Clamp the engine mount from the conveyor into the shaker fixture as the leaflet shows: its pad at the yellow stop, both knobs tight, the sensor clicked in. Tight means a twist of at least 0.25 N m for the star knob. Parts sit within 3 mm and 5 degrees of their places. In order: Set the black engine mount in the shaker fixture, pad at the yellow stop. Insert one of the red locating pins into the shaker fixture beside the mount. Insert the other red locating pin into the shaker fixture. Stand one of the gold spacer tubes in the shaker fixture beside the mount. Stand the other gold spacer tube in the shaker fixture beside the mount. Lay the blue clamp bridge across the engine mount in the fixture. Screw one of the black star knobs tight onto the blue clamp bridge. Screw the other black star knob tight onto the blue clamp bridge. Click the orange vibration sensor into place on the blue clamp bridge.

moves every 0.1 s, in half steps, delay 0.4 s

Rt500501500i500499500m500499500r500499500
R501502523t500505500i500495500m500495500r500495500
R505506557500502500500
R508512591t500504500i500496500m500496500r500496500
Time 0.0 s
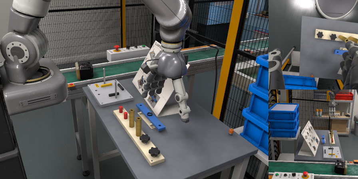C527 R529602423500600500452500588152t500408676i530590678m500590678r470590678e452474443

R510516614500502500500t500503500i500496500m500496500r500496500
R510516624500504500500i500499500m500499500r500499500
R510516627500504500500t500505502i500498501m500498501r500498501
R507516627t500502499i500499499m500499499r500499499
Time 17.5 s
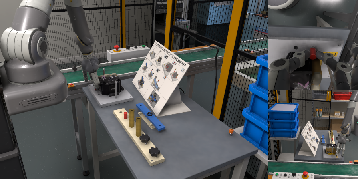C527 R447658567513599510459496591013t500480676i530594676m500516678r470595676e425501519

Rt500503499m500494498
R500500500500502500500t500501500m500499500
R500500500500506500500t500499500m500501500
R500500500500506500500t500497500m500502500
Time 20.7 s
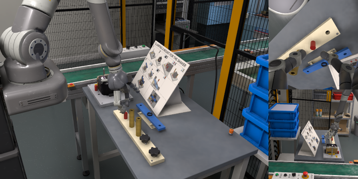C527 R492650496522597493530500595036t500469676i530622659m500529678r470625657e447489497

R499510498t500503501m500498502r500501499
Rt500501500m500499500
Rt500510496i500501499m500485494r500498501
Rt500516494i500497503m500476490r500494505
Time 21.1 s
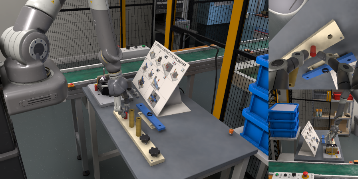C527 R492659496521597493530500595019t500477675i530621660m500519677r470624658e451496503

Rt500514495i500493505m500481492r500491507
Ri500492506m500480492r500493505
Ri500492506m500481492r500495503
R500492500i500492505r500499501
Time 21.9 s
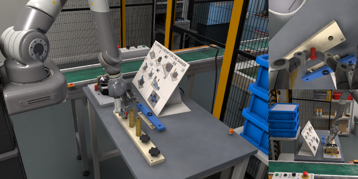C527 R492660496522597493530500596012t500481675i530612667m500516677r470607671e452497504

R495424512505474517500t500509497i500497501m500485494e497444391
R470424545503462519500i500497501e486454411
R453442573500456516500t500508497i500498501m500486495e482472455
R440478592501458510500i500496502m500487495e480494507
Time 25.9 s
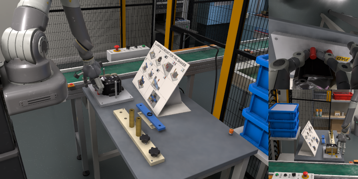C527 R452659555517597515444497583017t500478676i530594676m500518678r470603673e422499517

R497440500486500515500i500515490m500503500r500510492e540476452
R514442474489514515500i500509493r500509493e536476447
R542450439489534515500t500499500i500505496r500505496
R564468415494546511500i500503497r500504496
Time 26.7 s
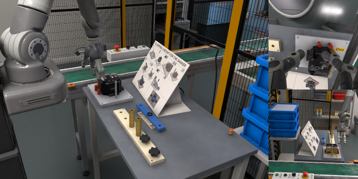C527 R455632545501600501456499590043t500466676i530624658m500532678r470622660e439482492

R578502397500556500500i500503497
R576504399497554500500
R575506397497552500500i500503497
R571510395499544498500i500503497
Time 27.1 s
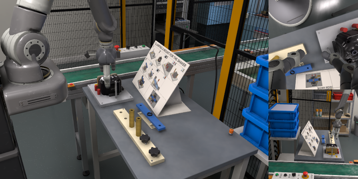C527 R472632522500600501498499600043t500466676i530620661m500532678r470624657e444478481

R564516394499534498500i500503497
R551522407500520500500i500507494
R539522429499508498500
R521514457i500508493
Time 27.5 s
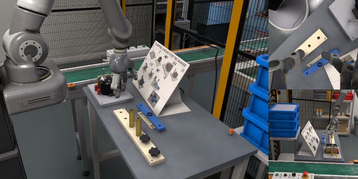C527 R489633499500600500539500592043t500466676i530618662m500532678r470624657e450477472

R505504485499500498500i500503497
hold
hold
R501534502t500501500m500499500
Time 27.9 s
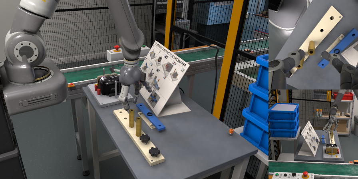C527 R500638480500600500551500586043t500466676i530623658m500532678r470624657e459480464

R501568502t500510500m500490500
R503572500t500511500m500489500
R500556500t500512500m500488500
R497530500t500503500i500499501m500496499
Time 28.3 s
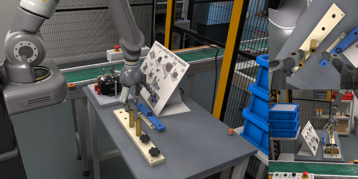C527 R500639480500600500551500586043t500466676i530625657m500532678r470624657e459480464

R500510500t500509497i500495505m500486495r500495504
Rt500516493i500493506m500475488r500493506
Rt500522490i500493506m500469484r500492506
Ri500492506m500470485r500492506
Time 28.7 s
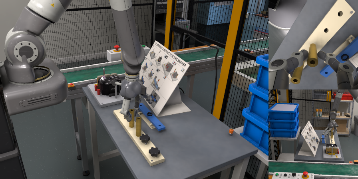C527 R500653480500600500551500586021t500476676i530625657m500521678r470624657e471489469

Rt500522491i500492506m500469485r500492506
Ri500492506r500492505
R500494500i500492505r500492505
R497468503t500521492i500492505r500492505
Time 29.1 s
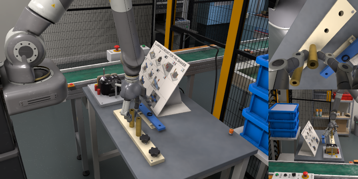C527 R500654480500600500551500586016t500478674i530618663m500518676r470617663e472490469

R495442512r500492505
R483432547500504500500i500494503r500492504
R470436585500506500500r500492504
R465438605498506501500i500496502r500494503
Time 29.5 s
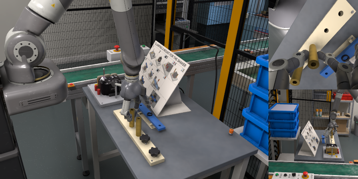C527 R500652480500600500551500586016t500479674i530607670m500518677r470607670e472490469

R462438608498506501500t500520491i500496502
R460442607500508500500
R460446609501508502500
R461456614501506502500i500497501
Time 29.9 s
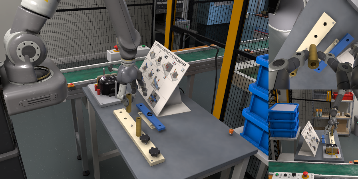C527 R496638493501600500553500585016t500479675i530600674m500518677r470597675e458481471

R458468616501506502500e466504540
R455480619501506502500e474512549
R455488619500506500500
R455496619500506500500
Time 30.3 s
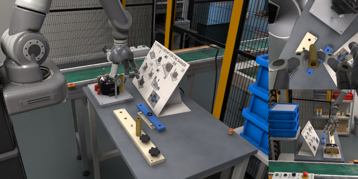C527 R487625517500600500558500581016t500479675i530597675m500518677r470595676e444477477

R455500619502506499500
R454500617503508500500
R454500617503508500500
R455500619503506500500
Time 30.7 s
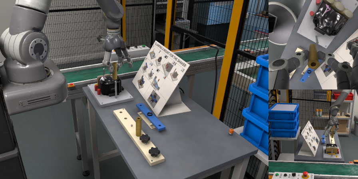C527 R476622544500600499562501578016t500479675i530595676m500518677r470595676e438479487

R457502612500506500500
R464506590
R475510565503502500500
R488506532
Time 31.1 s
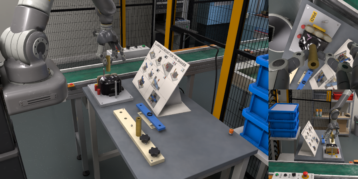C527 R466622571500600500567500574016t500479675i530595676m500518677r470595676e435487501

hold
hold
R500498497
hold
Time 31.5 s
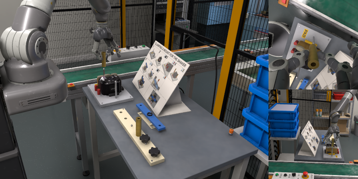C527 R458624589500600499569501572016t500479675i530595676m500518677r470595676e432497513

R502504499503500497500
R500510497
R499510498503500497500
R500508500
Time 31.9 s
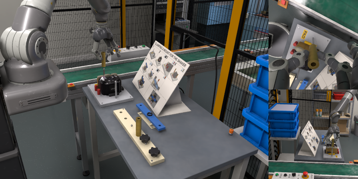C527 R458624589500600500569500572016t500479675i530595676m500518677r470595676e432497513

R500506500
R500506500
R500504500
hold
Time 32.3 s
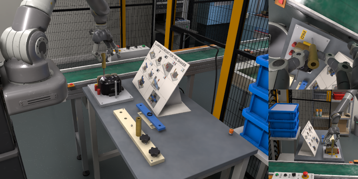C527 R458626589502600502569497572016t500479675i530595676m500518677r470595676e431497513

hold
R500524497
R499552498
R500570500
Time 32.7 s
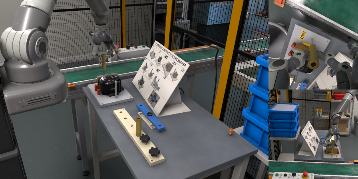C527 R458628589502600502569497572016t500479675i530595676m500518677r470595676e431498514

R501570502
R502566499
R502560499
R500546500
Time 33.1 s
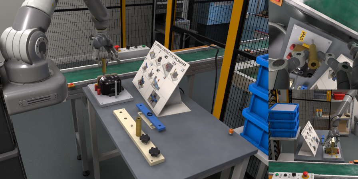C527 R458636589502600502569498572016t500479675i530595676m500518677r470595676e432500516

R500530500
R502512499
hold
hold
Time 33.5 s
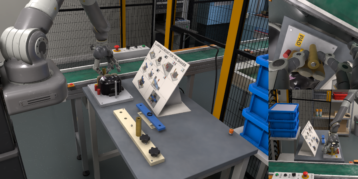C527 R458651589502600501569498572016t500479675i530595676m500518677r470595676e434509523

R500498500500502500500t500511496m500483494
R500498500500504500500t500499500m500499500
R500498500500506500500t500498500m500501500
R500494500t500498500m500502500
R500462500498498501500t500497500m500503500
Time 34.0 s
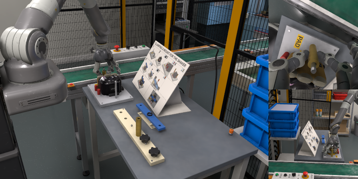C527 R458653589502600502569497572016t500479675i530595676m500518677r470595676e435512524

R502428496498492501500t500492500i500508496m500508500r500509496
R505406482498494501500t500489500i500517491m500511500r500517491
R512404465497500503500t500492500i500517490r500520488
R527438431i500516489r500518487
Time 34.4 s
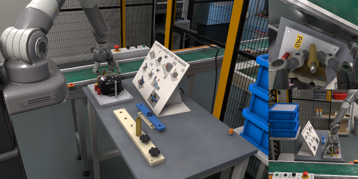C527 R458653589502600502571497570021t500476675i530595676m500520677r470595676e434511524

R538480398497504503500i500514489r500513490
R543500385i500511492m500501501r500508493
R543502385498504501500r500505496
R542502384497504500500i500503498
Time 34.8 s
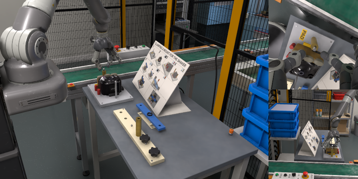C527 R460634585501600501569498572040t500467675i530609669m500530677r470610668e434499515

R543502382497504500500
R543502385
R544502387500504500500
R544500387
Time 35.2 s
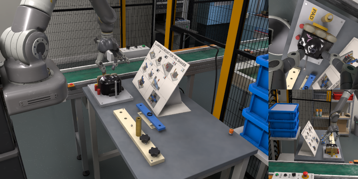C527 R469632561500600501571499571044t500466675i530624658m500533678r470623658e438489502

R543500385498504501500i500501499
R543502385497504500500
R543502385497504500500
R541502386498504501500i500502498
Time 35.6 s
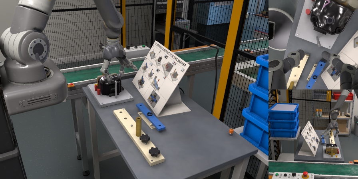C527 R479632536500600501573499569044t500466675i530624658m500533678r470625657e443483490

R543502385500504500500
R543502385499504498500
R543506385497504500500
R544514389
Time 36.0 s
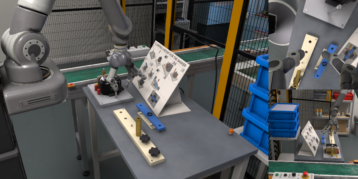C527 R489632510500600500575500567044t500466675i530623658m500533678r470625657e448479478

R545520394e536512463
R537520412499502498500e533514471
R525518438e528512478
R513510470e516506488
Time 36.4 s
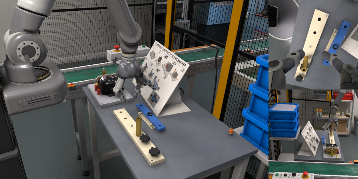C527 R499633484500600501576500565044t500466675i530623659m500533678r470625657e454478466

Re504502499
R500500500
hold
R500504500t500503501i500502498m500495500
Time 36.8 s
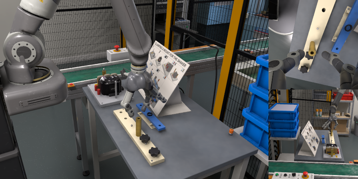C527 R507637465500600500577500564044t500466675i530623659m500533678r470625657e462480458

R500534500t500511501m500487500
R502564499t500511500m500487499
R502570499m500497500
R502556499t500507498i500501499m500490497r500499501
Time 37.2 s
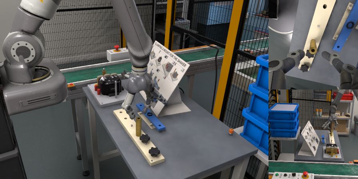C527 R507638464500600500577500564044t500466675i530623659m500533678r470625657e463481458

R499530498t500503500i500503497m500497500r500500499
Rt500505498i500502498m500492497r500499501
R498500501t500513495i500499501m500480492r500497503
Rt500521491i500495504m500468484r500494505
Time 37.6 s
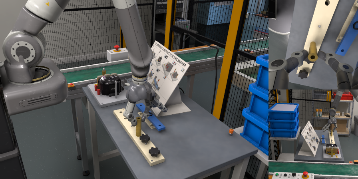C527 R508649464500600500577500564023t500475676i530622659m500521678r470625657e472488459

R500500500t500522491i500492506m500468484r500491507
Rt500522491i500492506m500468484r500492506
Ri500492506r500492506
R500494500i500492505r500492505
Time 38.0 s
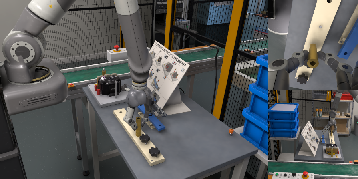C527 R508653463500600500577500564017t500478675i530621661m500519677r470622660e476490460

R500472503t500521491i500495503
R495448512500502500500
R480440550501506502500i500495503m500469485r500494503
R467446587501508502500t500520492r500493504
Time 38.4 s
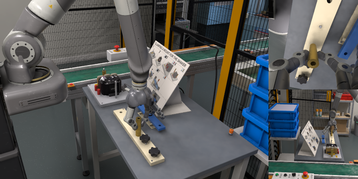C527 R507653463500600500577500564016t500479675i530612668m500518677r470612667e476491460

R462452605498510501500
R459454608498510501500r500495502
R459454608500510500500
R459454608500510500500
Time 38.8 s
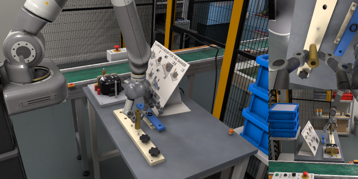C527 R506644468500600501578499562016t500479675i530606671m500518677r470605672e467484461

R459454608500512500500i500499500r500497501
R460456609501510502500
R462462611501510502500t500519492i500499500m500470486
R463470612501510502500i500497501
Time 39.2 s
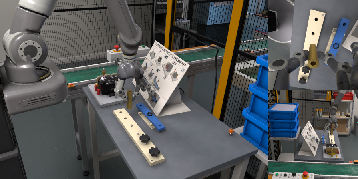C527 R497634492500600500583500556016t500479675i530602674m500518677r470597675e452478472

R466482615500510500500
R471496613500510500500i500496502e484522557
R474508592501506502500i500497501
R480512562503502500500i500497501
